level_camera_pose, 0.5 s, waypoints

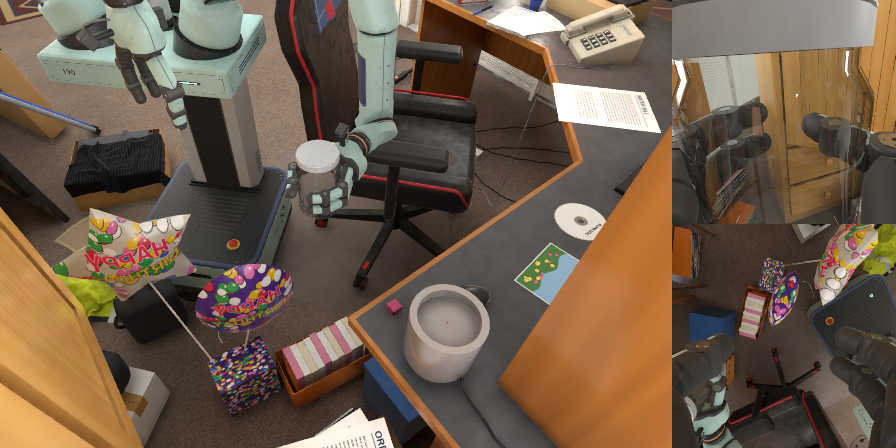R -315 443 682, 0 100 0, -68 0 74, 94, tips 0 -59 177, 15 57 178, -15 57 178. L -68 621 623, -57 0 -83, -83 0 57, 29, tips 0 28 174, 15 -24 175, -15 -23 174. Camera 780, -1 75 66, 100 1 0
R421611421500600500432500574094t500500500i500500500m500500500 L483655406443500417417500557029t500500500i500500500m500500500

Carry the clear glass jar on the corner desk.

L453650411422500438438500578015t500472489i500516496m500514498
